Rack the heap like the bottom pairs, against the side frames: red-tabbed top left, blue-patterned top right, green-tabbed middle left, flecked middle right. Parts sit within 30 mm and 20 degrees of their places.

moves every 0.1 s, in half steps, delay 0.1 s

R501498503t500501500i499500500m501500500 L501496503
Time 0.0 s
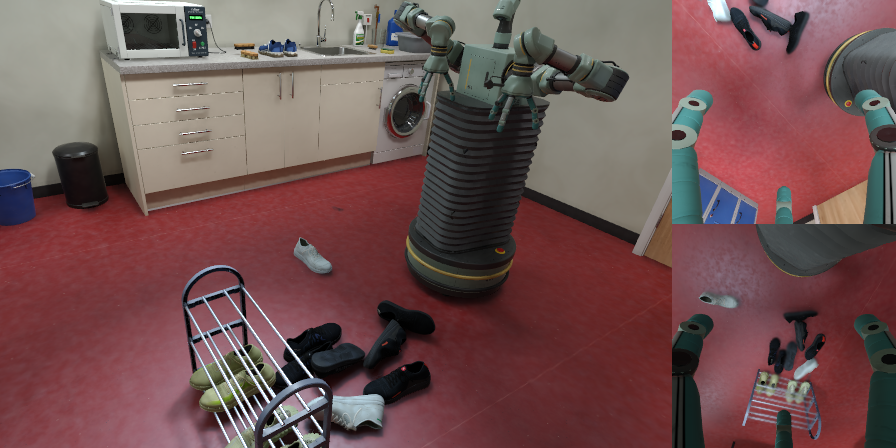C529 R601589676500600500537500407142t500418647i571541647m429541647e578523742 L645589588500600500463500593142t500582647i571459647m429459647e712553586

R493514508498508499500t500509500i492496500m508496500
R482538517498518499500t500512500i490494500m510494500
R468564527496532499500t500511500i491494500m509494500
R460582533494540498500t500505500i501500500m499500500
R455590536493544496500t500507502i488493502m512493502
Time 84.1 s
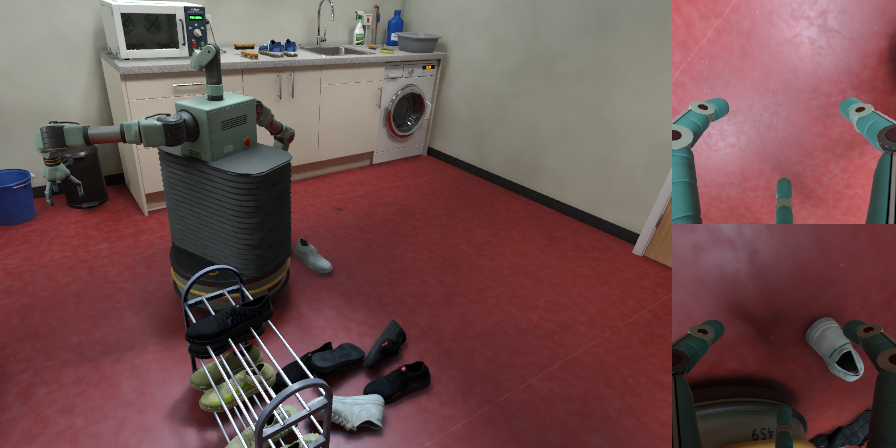C529 R437794778528595483581468451126t500429647i561535646m439536646e447674795 L222710667496599510595501531118t500567647i558466647m442467647e267628610

B505496443
B504496448
B504496453
B504497458
B503498464
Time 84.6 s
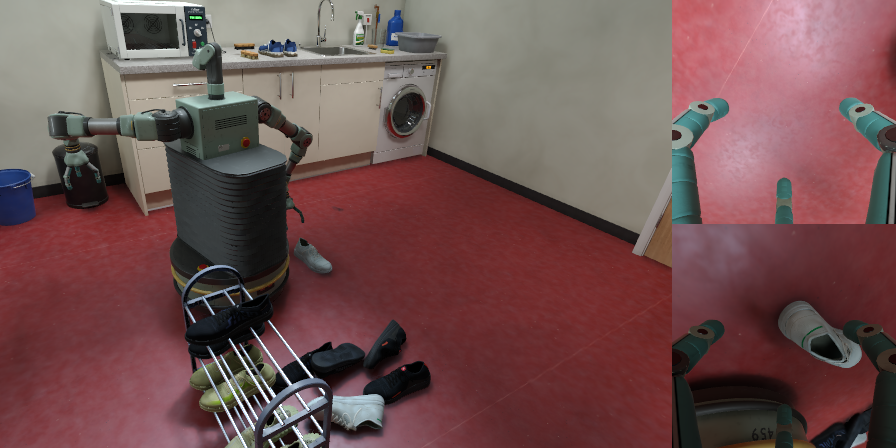C529 R456794771523595478569468435126t500429647i561535646m439536646e469674785 L223710705498599510599501512118t500567647i558466647m442467647e256628640

B503498471
B502498477
B502499482
B501499488
B500500494
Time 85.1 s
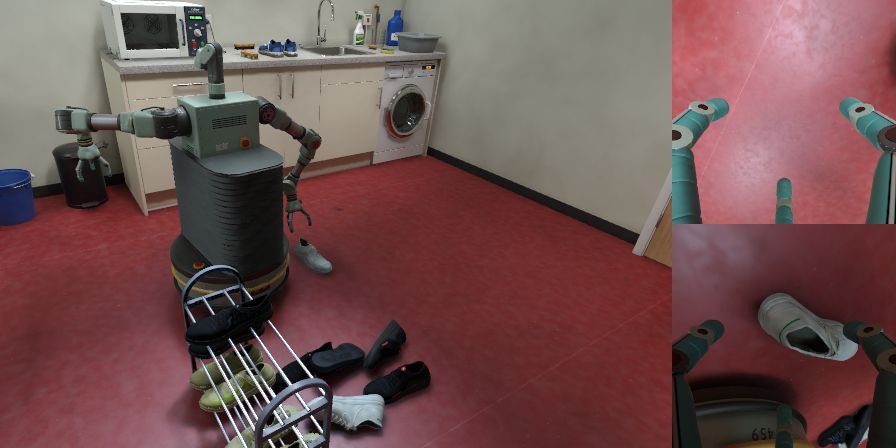C529 R465794766521595475562467429126t500429647i561535646m439536646e480674779 L226710724499599510600501501118t500567647i558466647m442467647e253628656

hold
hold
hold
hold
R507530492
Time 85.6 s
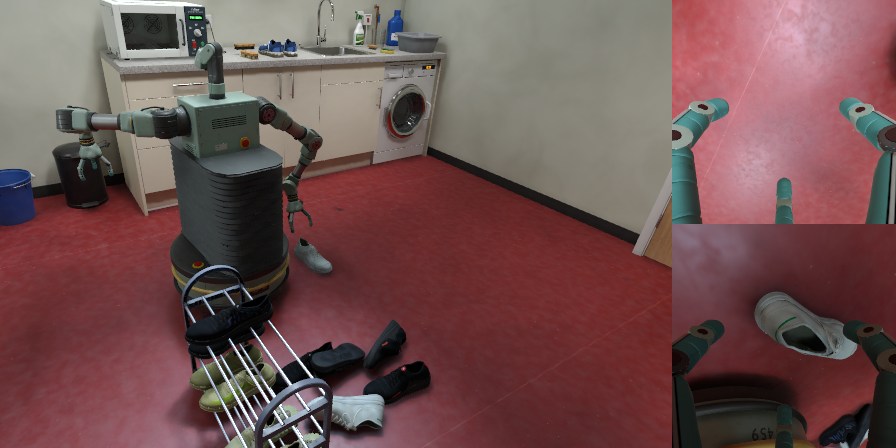C529 R466794765521595475561468428126t500429647i561535646m439536646e481674778 L227710725499599510600501500118t500567647i558466647m442467647e252628658

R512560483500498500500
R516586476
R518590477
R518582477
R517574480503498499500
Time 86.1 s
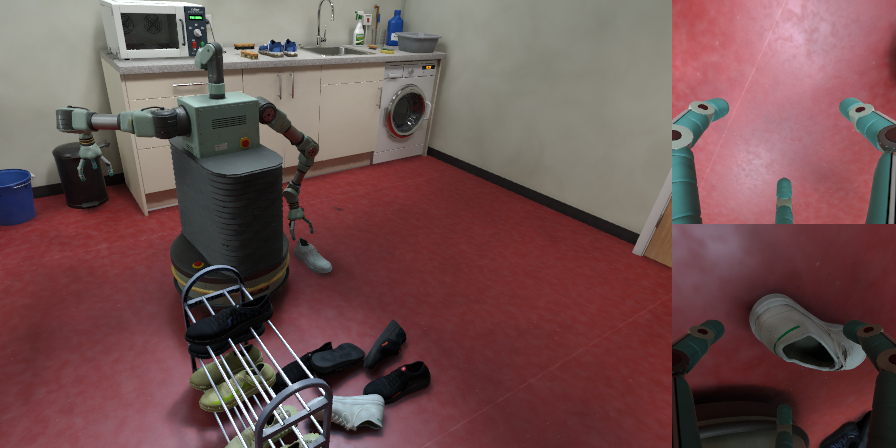C529 R468806762521594475562467429126t500429647i561535646m439536646e476684773 L227710725499599510600501500118t500567647i558466647m442467647e252628658

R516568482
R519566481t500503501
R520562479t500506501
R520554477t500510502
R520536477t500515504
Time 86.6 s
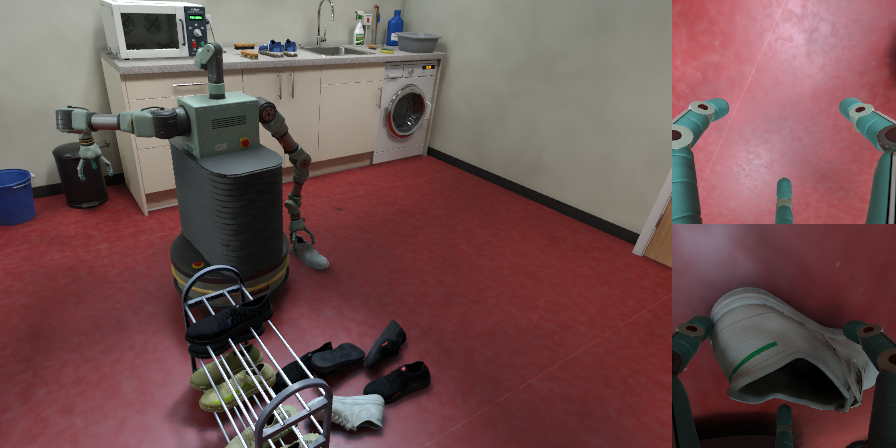C529 R470821759520595477563470428133t500418643i561535646m439536646e466696763 L227710725499599511600501500118t500567647i558466647m442467647e252628658

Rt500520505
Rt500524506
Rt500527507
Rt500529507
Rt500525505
